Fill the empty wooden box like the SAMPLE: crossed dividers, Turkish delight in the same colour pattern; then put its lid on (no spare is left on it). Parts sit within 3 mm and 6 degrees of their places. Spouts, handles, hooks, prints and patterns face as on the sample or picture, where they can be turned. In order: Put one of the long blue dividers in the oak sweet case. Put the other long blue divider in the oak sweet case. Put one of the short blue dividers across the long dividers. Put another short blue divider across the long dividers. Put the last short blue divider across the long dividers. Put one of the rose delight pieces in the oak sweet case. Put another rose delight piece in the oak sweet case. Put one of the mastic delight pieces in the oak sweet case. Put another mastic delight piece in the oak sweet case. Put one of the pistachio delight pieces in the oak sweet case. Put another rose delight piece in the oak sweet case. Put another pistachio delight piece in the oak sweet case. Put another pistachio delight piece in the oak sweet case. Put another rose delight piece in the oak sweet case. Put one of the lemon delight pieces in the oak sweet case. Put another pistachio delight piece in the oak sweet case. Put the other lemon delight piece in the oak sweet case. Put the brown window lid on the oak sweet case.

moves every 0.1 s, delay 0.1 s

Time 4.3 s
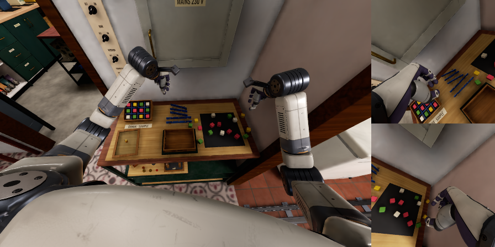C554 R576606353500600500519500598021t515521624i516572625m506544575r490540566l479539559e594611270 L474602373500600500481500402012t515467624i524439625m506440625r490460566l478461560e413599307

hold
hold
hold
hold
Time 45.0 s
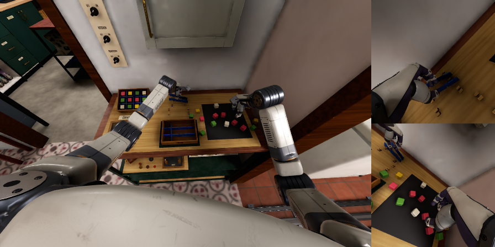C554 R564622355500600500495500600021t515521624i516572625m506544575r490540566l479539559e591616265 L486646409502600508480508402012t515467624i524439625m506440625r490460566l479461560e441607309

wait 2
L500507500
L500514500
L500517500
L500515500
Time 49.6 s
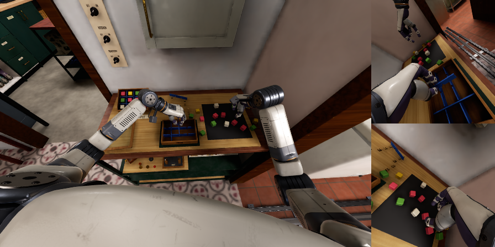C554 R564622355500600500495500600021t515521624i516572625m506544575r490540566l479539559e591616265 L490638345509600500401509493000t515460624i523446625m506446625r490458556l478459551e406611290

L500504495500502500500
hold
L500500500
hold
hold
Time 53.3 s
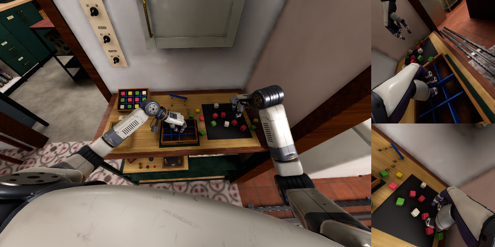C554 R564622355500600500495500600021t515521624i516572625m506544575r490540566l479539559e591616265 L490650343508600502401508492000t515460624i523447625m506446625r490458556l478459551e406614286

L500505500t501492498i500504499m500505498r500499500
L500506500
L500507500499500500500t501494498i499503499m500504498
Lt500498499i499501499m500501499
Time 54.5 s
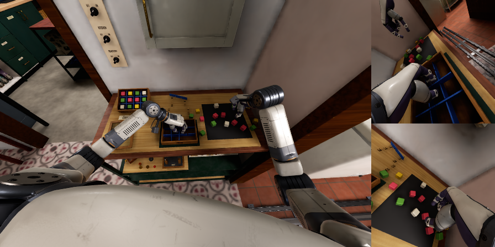C554 R564622355500600500495500600021t515521624i516572625m506544575r490540566l479539559e591616265 L490652343508600501401508492010t515466624i523440625m507440625r490460560l478460554e407615285

Lt500501500m500499500l500499503
Lr500499503l500500503
Lr500500502
Ll500500502
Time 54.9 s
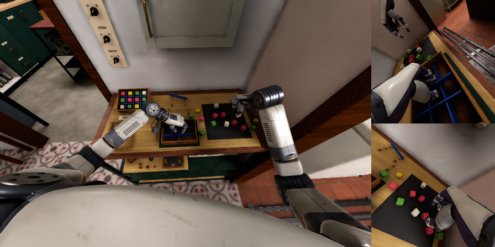C554 R564622355500600500495500600021t515521624i516572625m506544575r490540566l479539559e591616265 L490652343508600501401508492012t515467624i523440625m507439625r490460565l478460558e407615285

L500496500r500500501l501500501
L500489500l501500501
L501481498500501502500
L502476493499502507500l500501501
L502479488498502508500
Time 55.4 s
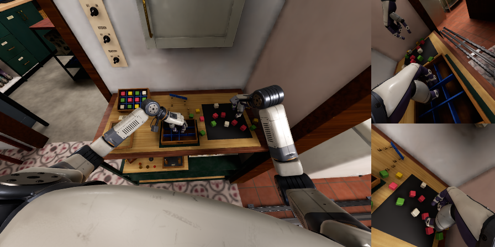C554 R564622355500600500495500600021t515521624i516572625m506544575r490540566l479539559e591616265 L491647343507600501400507493012t515467624i523440625m507439625r490460566l479460559e407613288

L501488485
L500496487499501502500
hold
L500500498
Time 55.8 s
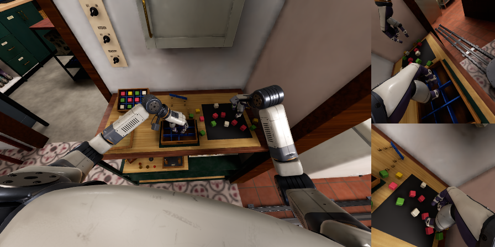C554 R564622355500600500495500600021t515521624i516572625m506544575r490540566l479539559e591616265 L491642338500600500400500495012t515467624i523440625m507439625r490460566l478461560e406612289

hold
Lt500496500i500504500m500504500
hold
Lt500496500i500504500m500504500
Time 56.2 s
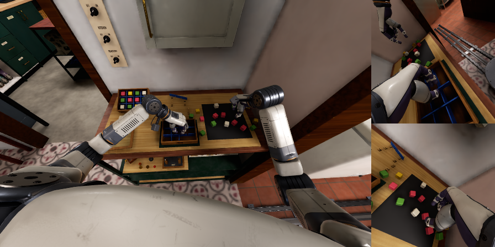C554 R564622355500600500495500600021t515521624i516572625m506544575r490540566l479539559e591616265 L491643337500600499400500495008t515465624i523442625m507441625r490460566l478461560e406612288

Lt500496500i500505500m500504500
Lm500504500
Lt500496500i500505500m500504500
Lt500496500m500504500
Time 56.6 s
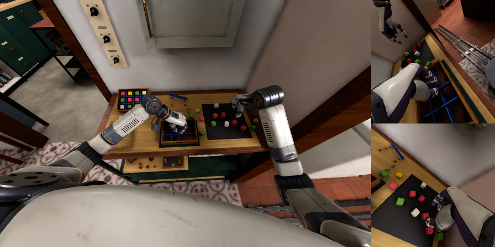C554 R564622355500600500495500600021t515521624i516572625m506544575r490540566l479539559e591616265 L491643337500600499400500495000t515461624i523447625m507446625r490460566l478461560e406612288

Lt500499500i500501500m499500500
L500503500t501492497i499505498m499504498r500500499l501500499
L500507500t501484494i498508497m499507497r500500497l501500497
L500512500t502480492i497510496m499510496
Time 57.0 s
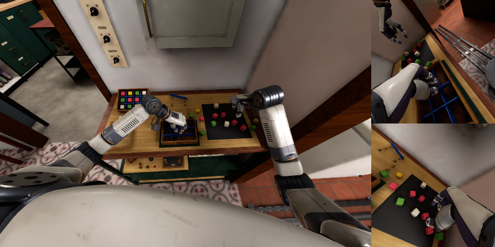C554 R564622355500600500495500600021t515521624i516572625m506544575r490540566l479539559e591616265 L491643337500600499400500495000t515458624i524449625m506449624r490460566l479461559e406612288

L500514500t501489496i498506498m500505498r500500497l501499497
L500512500t500499500i500502500m500501500r500500497l501499497
L499510500m500499500r500500497
L499507500t500498499i500502499r500499497l500500498
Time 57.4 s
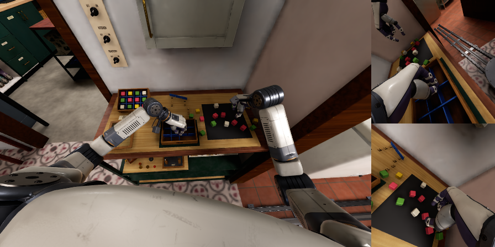C554 R564622355500600500495500600021t515521624i516572625m506544575r490540566l479539559e591616265 L491647338500600499400500495000t515457624i524449626m506450625r490460561l479460555e406613287

Lt501492497i499505498m500504499r500499499l499499499
L499501500t502484493i497509496m499508496r500499499
L499489500t502483493i497510496m499509496r500499498l500499499
L500483501t502484492m499509495l500499498
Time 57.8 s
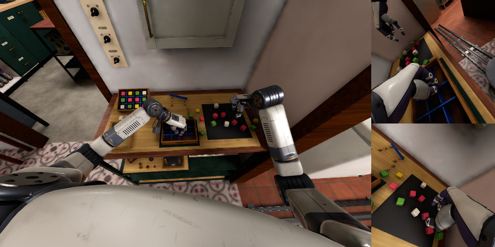C554 R564622355500600500495500600021t515521624i516572625m506544575r490540566l479539559e591617265 L491647337500600499400500495000t515455623i524450625m505450625r490459559l478459554e406613288

L500485501t501492496i499505498m500504498r500499497
Lt500501500i499500500m501499501l500499498
Li499500500r499499499l501500500
Lm501500500r499500501l501501501
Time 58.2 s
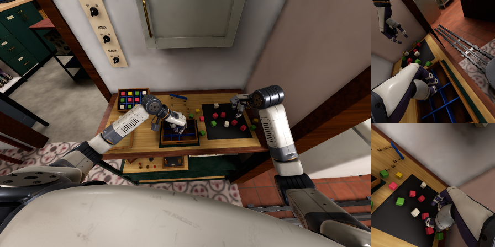C554 R564622355500600500495500600021t515521624i516572625m506544575r490540566l479539559e591616265 L491642338500600499400500495000t515457623i524449626m505450625r490458556l478458551e406612289

Lr500500503l501501502
Ll500501502
L500500500r500500502
L500497506t500502500i500499500m500498500r500500502l500500502
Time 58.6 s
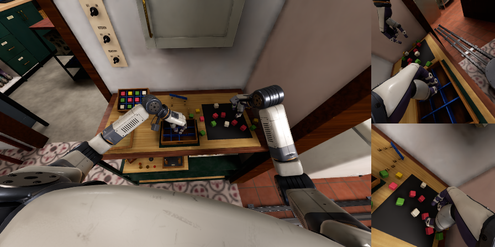C554 R564622355500600500495500600021t515521624i516572625m506544575r490540566l479539559e591616265 L491643337500600499400500495000t515457623i524449626m506450625r490458559l479459553e406612289

L499494515t499507500i501491501m500493500l501501504
L498493531501498500500t499510500i502490500m500490500r500503504l500500503
L498493545501494500500t500509501i500490501m500491501r500502504l500500503
L497495555501486499500i499496500r500501504l500500502
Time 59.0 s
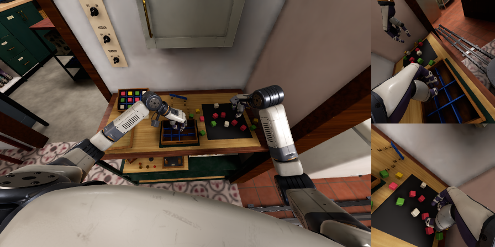C554 R564622355500600500495500600021t515521624i516572625m506544575r490540566l479539559e591616265 L490641345500600500400500493008t514465623i525441626m506442625r490460563l478460557e409610294

L497496559501478499500i499499499m500499500r500500502
L496498560501473499500r500500502
L496498559502472498500t500499500i500501499l500501501
L496500560502471498500m501500500
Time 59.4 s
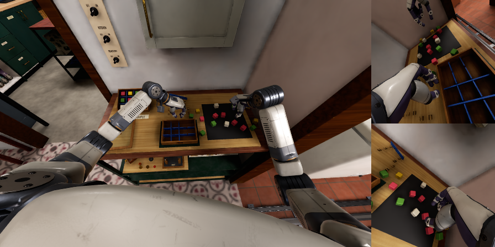C554 R564622355500600500495500600021t515521624i516572625m506544575r490540566l479539559e591616265 L489639368501600500406501465014t515468624i524439625m506439625r490460566l479460559e416608301

L497501560502471499500
L497501560502471499500
L497502560502471499500
L497503560502471499500
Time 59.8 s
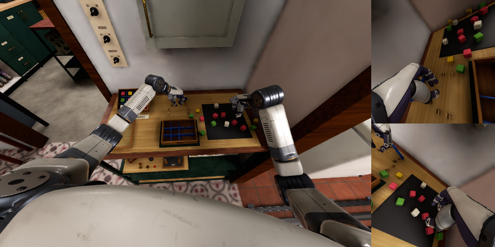C554 R564622355500600500495500600021t515521624i516572625m506544575r490540566l479539559e591616265 L487639392503600503427504432013t515467624i524439625m507439625r490460566l478461559e427605308

L497504559502471499500
L497508554503472499500
L498511545503475499500
L499514528502483500500
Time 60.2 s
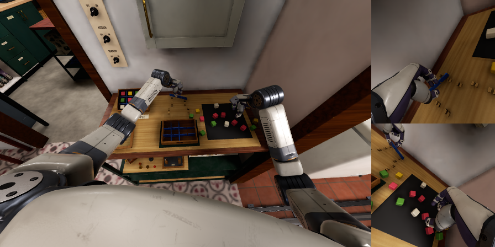C554 R564622355500600500495500600021t515521624i516572625m506544575r490540566l479539559e591616265 L486642414503600505457506410012t515467624i524439625m507439625r490460566l478461559e441598316

L499514511501492500500
L499511501501497500500
hold
hold
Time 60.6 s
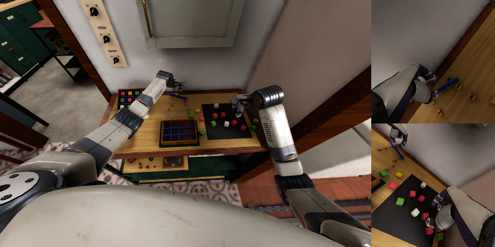C554 R564622355500600500495500600021t515521624i516572625m506544575r490540566l479539559e591616265 L486646419503600507467507406012t515467624i524439625m507439625r490460566l478461559e444597317

hold
hold
hold
hold
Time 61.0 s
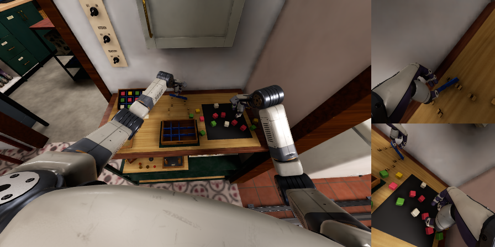C554 R564622355500600500495500600021t515521624i516572625m506544575r490540566l479539559e591616265 L486646419503600507468508406012t515467624i524439625m507439625r490460566l478461559e444597317

L499507500
L500513501
L500517500
L500514500
L500510500
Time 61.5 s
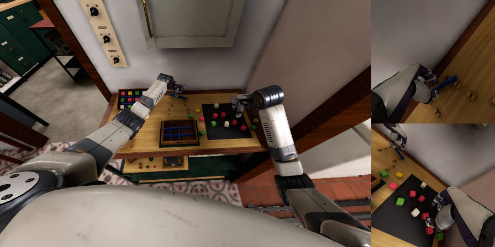C554 R564622355500600500495500600021t515521624i516572625m506544575r490540566l479539559e591616265 L486651419503600507467508406012t515467624i524439625m507439625r490460566l478461559e446597317

hold
hold
Lt500496500i500504500m500505500
hold
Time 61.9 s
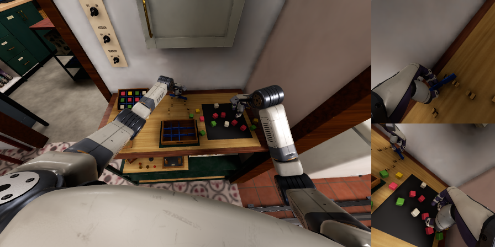C554 R564622355500600500495500600021t515521624i516572625m506544575r490540566l479539559e591616265 L486653419503600507468508406012t515467624i524440625m507439625r490460566l478461559e446597317

Lt500496500i500504500m500506500
Lt500496500i500505500m500506500
Lt500496500m500506500
Lt500496500i499505500
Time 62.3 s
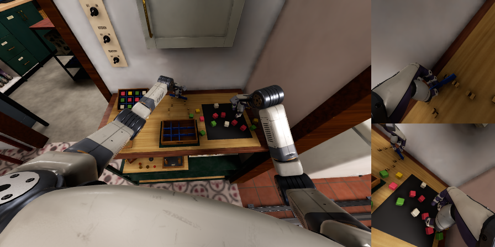C554 R564622355500600500495500600021t515521624i516572625m506544575r490540566l479539559e591616265 L486653419503600507468508406001t515462624i524445625m507447626r490460566l478461559e446597317

Lt500497499i499501500m499502499r500499499
Lt501492497i499502498m499503497r500499498l501500498
Lt501489496i499503498m499505497r500500497
Lr500500497l501499497
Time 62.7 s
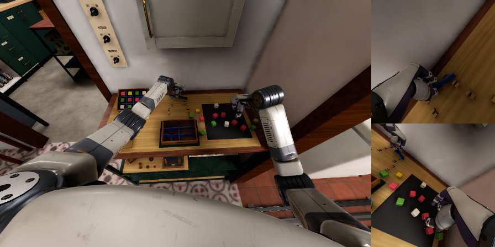C554 R564622355500600500495500600021t515521624i516572625m506544575r490540566l479539559e591616265 L486653419503600507468508406000t515461624i524446625m506447625r490460565l479461559e446597317

L500499500i499505499r500500497
L500497500m500506497r500500497l501500498
L500493500i499505498r500500497l500500498
L500486500
